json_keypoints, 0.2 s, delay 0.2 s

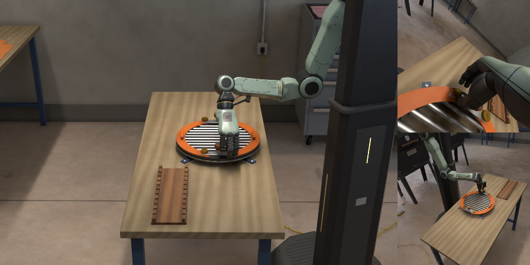R 54 467 69, 0 1 -100, -97 25 0, 33, tips 12 25 149, 30 77 149, 8 79 150, -13 48 79. Base. Camera -1757 1199 1140, 85 -28 -45, -32 -95 0
{"arm": {"points": [53.5, 466.1, 189.1, 79.9, 460.1, 69.2, 28.1, 473.4, 69.1], "thumb": [11.7, 25.4, 148.8], "index": [30.2, 76.9, 149.2], "middle": [8.2, 79.2, 149.8], "ring": [-13.3, 48.5, 79.4]}, "base": [0.0, 0.0, 0.000]}

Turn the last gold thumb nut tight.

{"arm": {"points": [73.9, 429.9, 187.3, 96.0, 424.3, 67.2, 51.3, 435.9, 67.4], "thumb": [24.5, 36.3, 148.5], "index": [30.4, 80.6, 150.2], "middle": [8.2, 80.0, 150.1], "ring": [-13.3, 48.5, 79.5]}, "base": [-0.2, 0.0, 0.001]}
